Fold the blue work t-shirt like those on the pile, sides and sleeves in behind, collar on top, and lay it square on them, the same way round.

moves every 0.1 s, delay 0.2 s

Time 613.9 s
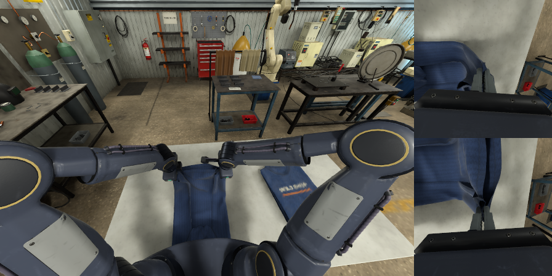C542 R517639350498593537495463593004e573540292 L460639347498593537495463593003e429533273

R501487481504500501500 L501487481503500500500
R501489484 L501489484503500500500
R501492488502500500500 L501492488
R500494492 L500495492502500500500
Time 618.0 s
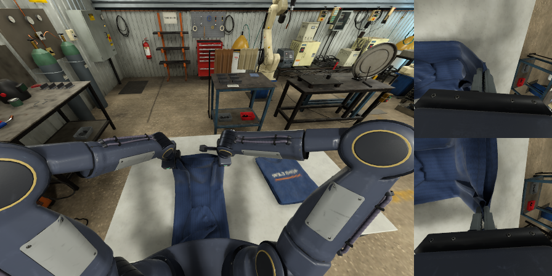C542 R515631364498590543495456590004e573543298 L459631361498590544495456590003e430535277

R498499516 L498499516 B483501500
R498500516 L498499516 B483501500
R498499516 L498499515 B483500500
R499498515 L498499515 B483500500
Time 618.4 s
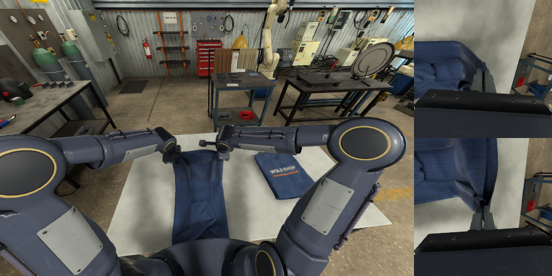C542 R515631371498590544495456590004e572545302 L458631368498590544495456590003e431536282

R499499517 L499500517 B482500500
R498499516 L499499516 B483500500
R498499517 L498499517 B482500500
R498499517 L498499517 B482501500
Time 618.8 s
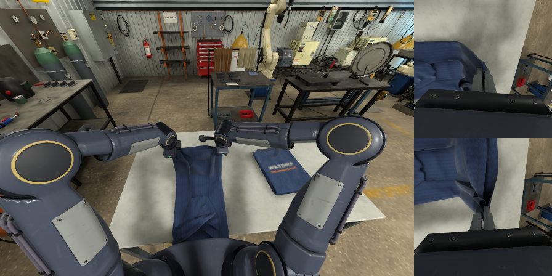C542 R514631378498590543495456590004e571547307 L457631375498590544495456590003e432538287

R499499516 L498499516 B482501500
R498499516 L498499516 B483500500
R498499517 L498499517 B482500500
R499499517 L499499517 B482500499
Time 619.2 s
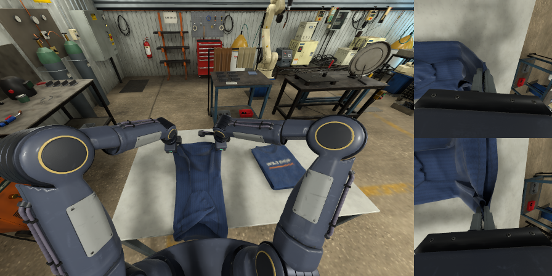C542 R513631386498590544495456590004e570550312 L457631382498590544495456590003e433541292

R498499517 L498499517 B482501499
R498498516 L498498516 B482501500
R498499517 L498499517 B482500500
R498499516 L498499515e499511514 B483500500
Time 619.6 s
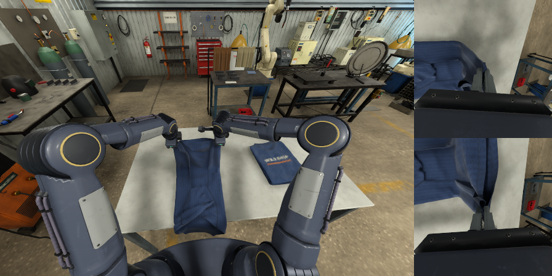C542 R513631393498590544495456590004e568553316 L456631390498590544495456590003e434544298

R499499516 L499499516 B483500500
R498499516 L498500516 B483500500
R498499516 L498499516 B483500500
R499499515 L498498515 B484501500
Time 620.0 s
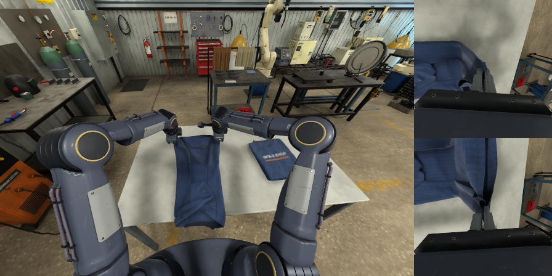C542 R512631401497590543495456590004e566557320 L455631397498590544495456590003e434548303

R499499515e496512512 L498499515 B483501500
R498499514 L499499515 B483500500
R498499514 L499499514 B484500500
R499499514 L499499514 B485500500
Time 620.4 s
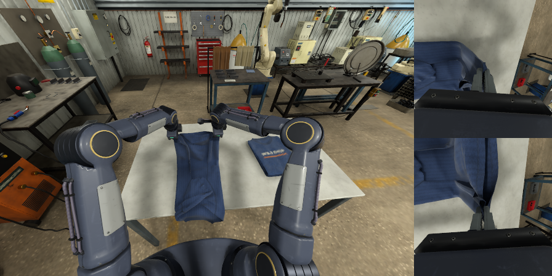C542 R511631408498590543495457590004e564561324 L454631404498590544495456590003e435552307

R498499515 L498499514 B485500500
R498499513 L498500513 B486500500
R499499512 L499499513 B486501499
R499499513 L499499513 B486501499
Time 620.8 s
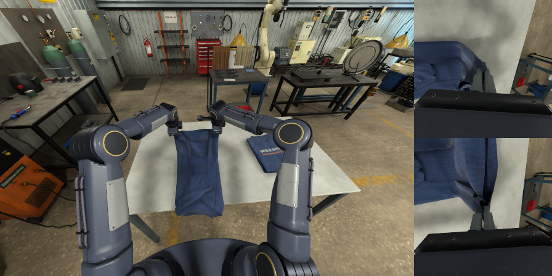C542 R510631415497590543495457590004e560566328 L454631412498590544495456590003e436558312

R499499512 L499499512 B486500500
R499498512 L498498511 B487500500
R499499511 L499499511 B488500500
R499499511 L499499511 B488500500
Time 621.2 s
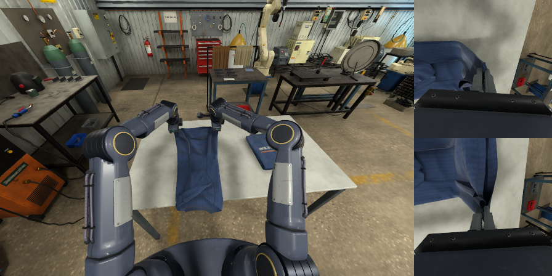C542 R510631420497590543495456590004e558569331 L453631417498590544495456590003e437561316

R499499510 L499499510 B489500500
R499499509 L499499509 B489500500
R498499508 L498499508 B490500500
R499499508 L499500508 B490500500
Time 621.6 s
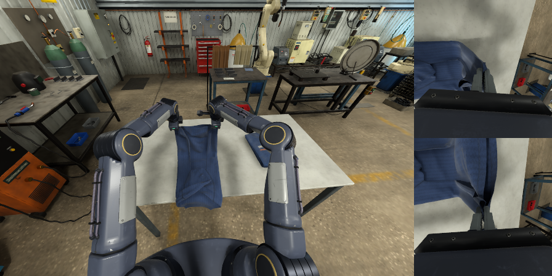C542 R510631426497590544495456590004e554573334 L453631423498590544495456590003e439567320

R499499508 L499498507 B491500500
R499499507 L499499507 B492500500
R500499506 L499499507 B493501500
R500499506 L500500506 B493501500
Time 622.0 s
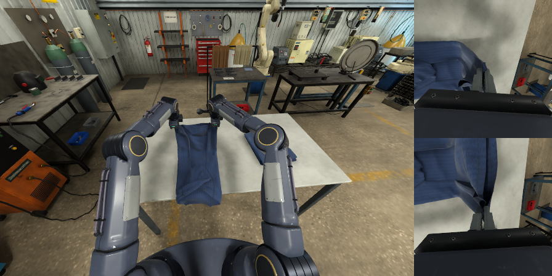C542 R509631430497590544495456590004e550577336 L452631426498590544495456590003e440572323

R499499505 L499499504 B494500500
R499499504 L499498504 B494500500
R500499504 L500498504 B495500500
R500499503 L500500502 B496500500
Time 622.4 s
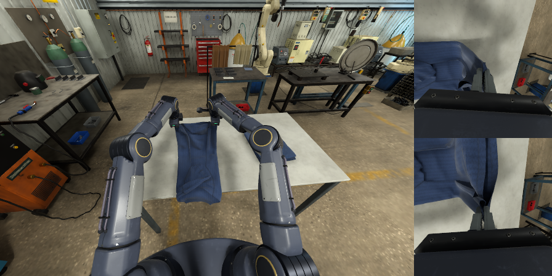C542 R509631433497590544495456590004e547579337 L452631429498590544495456590003e442576326

R500499502 L500499502 B496500500
R500499501 L500500501
R500498500 L500499500 B498500500
hold
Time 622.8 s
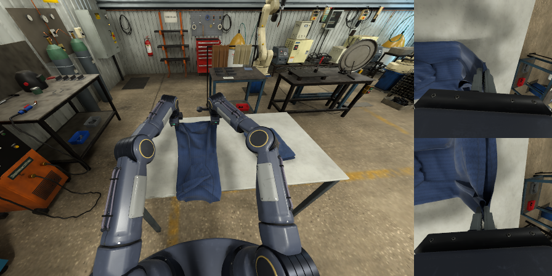C542 R509631434497590544495456590004e546581338 L452631431498590544495456590003e443579327

B499500500
R500499499 L500498499
hold
hold
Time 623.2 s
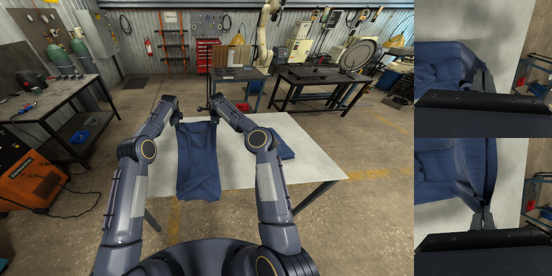C542 R509631435497590544495456590004e545581338 L452631432498590544495456590003e443579328

L500500498
hold
hold
hold
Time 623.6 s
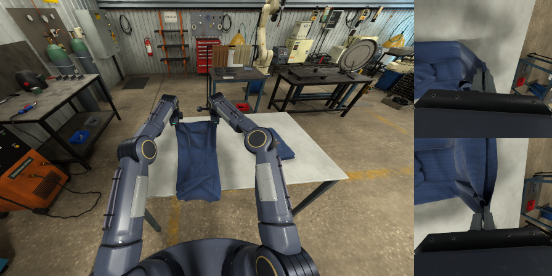C542 R509631435497590544495456590004e545581338 L452631432498590544495456590003e443580328

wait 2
R500498495 L500498495
R500496492501500500500 L501496492501500500500
R501494487502500500500 L501494487502500500500
R501493483502500500500 L502493483502500500500
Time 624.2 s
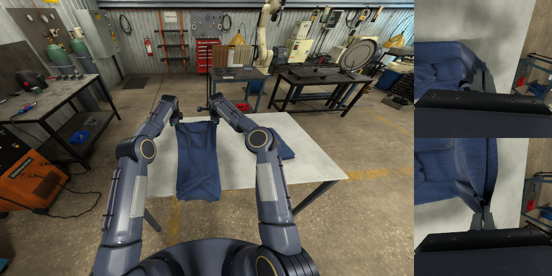C542 R509631433498590544495456590004e547579337 L452631430498590544495456590003e442577326

R502493479503500500500 L502492479503500500500
R501493476503500501500 L502493475503500500500
R501495472503500501500 L502495472503500500500
R501497471503500500500 L502497471503500500500
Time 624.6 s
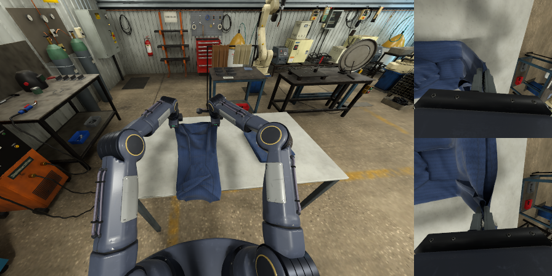C542 R509628426497588548495452588004e555570332 L453628422498588548495452588003e438563318

R501500470503500500500 L503500470503500500500
R501503470503500500500 L503503470503500501500
R502507471503500500500 L504507472503500501500
R501510473502500500500e510490489 L504510473503500500500
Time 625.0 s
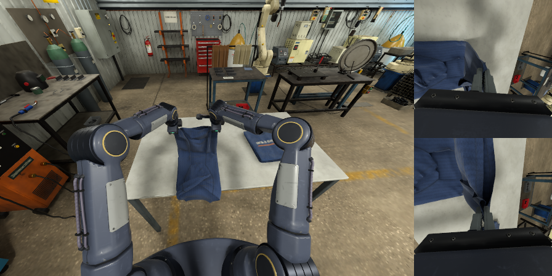C542 R510628413497585552495448585004e561560324 L454628410497586552496448585003e437552308

R501513473502500500500 L504513473502500500500
R500514473502500500500 L504514473502500500500
R500513474502500501500 L503514474502500500500
R501514474503500501500 L503514474502500500500
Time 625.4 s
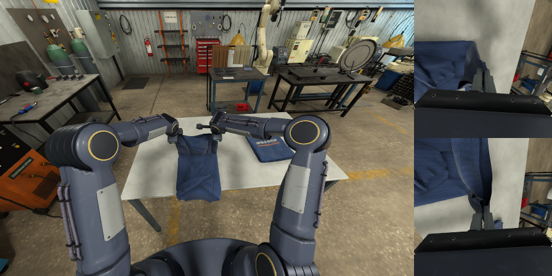C542 R510633404497584554496446584004e564557321 L456633401497584554496446584003e437547303

R501514475503499500500 L504514475502500500500
R501516474 L504515475503500500500e514494491
R501516475502500500500 L504516476e519495493
R500517476 L504517476502500501500e525496494
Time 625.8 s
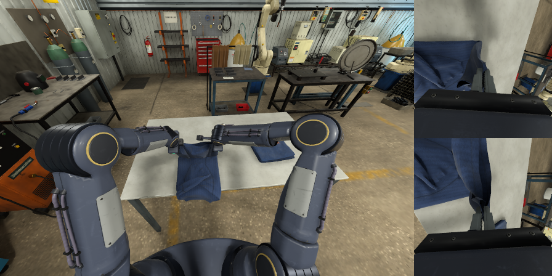C542 R510640393497582557495442582004e564552316 L457640390497582557496443582003e441543298

R500517476502500500500 L505518476502500501500e534498494
R501517477502500500500 L504518477502500500500e542501494
R501519477502500500500 L504519477502499500500
R500519477502500500500 L503519477502499500500
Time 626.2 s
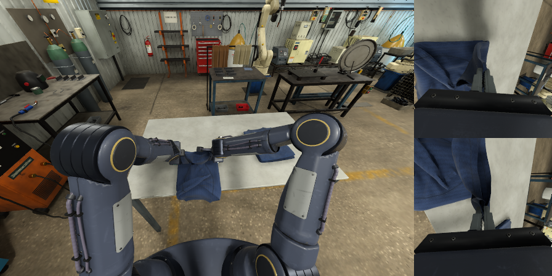C542 R511648382497580560496440580004e563550314 L459648379497580560496440580003e457541293

R500519477502500500500 L503519478502500500500
R501519478502500500500 L503519478502500500500
R501520479 L503519479502500501500
R501520479501500500500 L503520479
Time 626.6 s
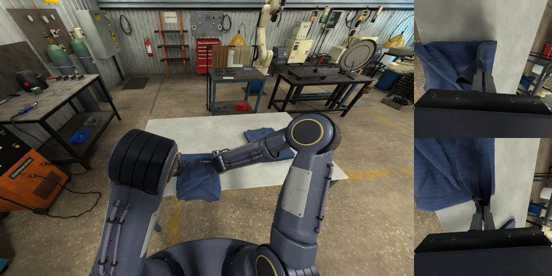C542 R511656374497579562496438578004e561551316 L460656371497579562496438579003e472544292

R500520480502500500500 L503520480501500500500
R500518482 L503518482502500500500
R501516484 L502515485
R501513487501500500500 L502513487
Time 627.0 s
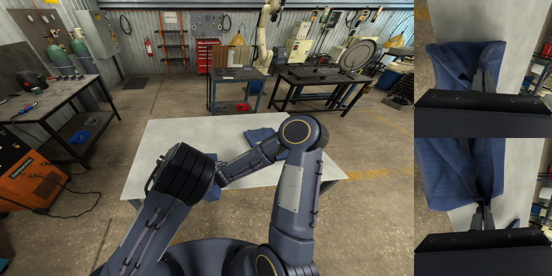C542 R511665365497577564496436577004e559557322 L462665362496577564496436577003e491555291

R500509491 L501510491
R500506494 L500507493
R500503496
hold
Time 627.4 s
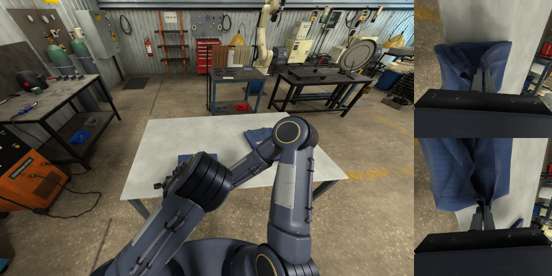C542 R512670361497577564496436577004e559560325 L462670359496577564496436577003e496559291

L500499499
R499499499
hold
hold
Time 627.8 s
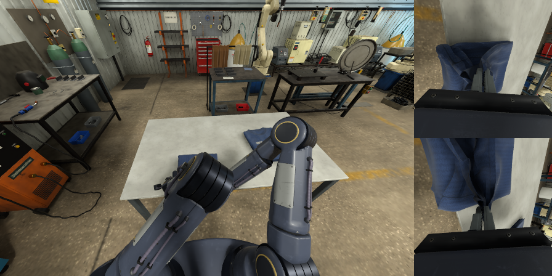C542 R512670361497577564496436577004e559561326 L463670358496577564496436577003e497560291

R499499499
hold
R499499499
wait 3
R501499499 L502499499
R502499499 L505500499e498498500
R504499499 L508500500e498497499
R506500499 L510500500e500498497
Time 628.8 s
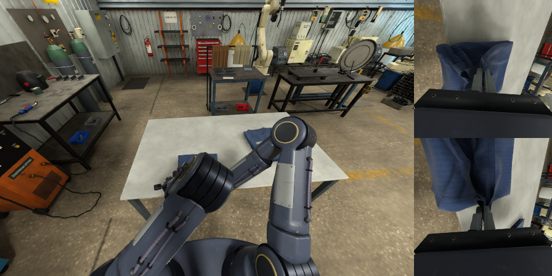C542 R512670361497577564496436577004e559561326 L463670358496577564496436577003e497560291

R507500499 L513500499
R508501498 L514501498
R507503496 L513504497
R505506494 L509507495
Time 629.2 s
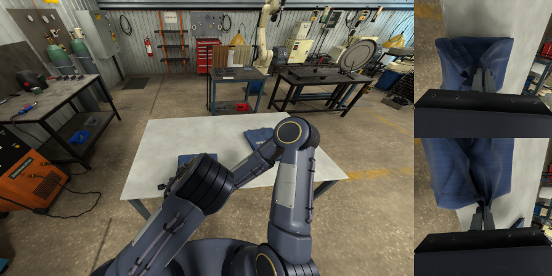C542 R514670361497577564496436577004e561561325 L468670358496577564496436577003e498559288

R503509493 L506510494501500499500
R501510493 L501512493
R499510492 L496512493
R497508492 L492510493
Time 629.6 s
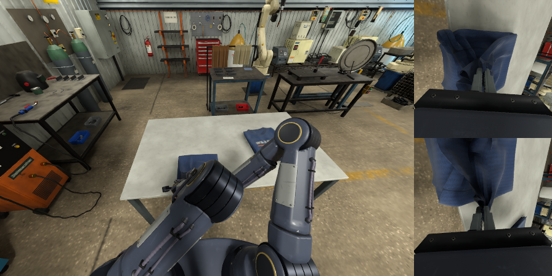C542 R517674359497577564496436577004e561564328 L472674356497577564496436576003e503564288

R496508492 L489508493e504511507
R495506494 L487506493
R495506494 L486506493
R496506494 L486505493
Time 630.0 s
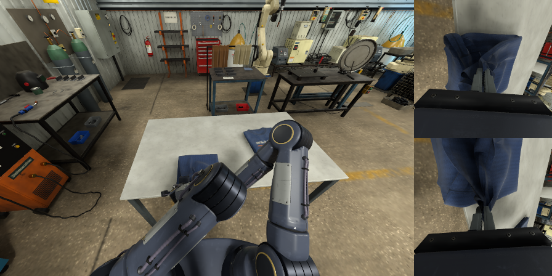C542 R516677356497577564496436577004e560568330 L469678354497577564496436576003e505567290

R497507493501500500500 L487506493501500500500
R498508493503500500500 L488507492502500501500
R499509492503500500500 L489508491503500501500
R500509492504500501500 L490507491504500500500e511523505
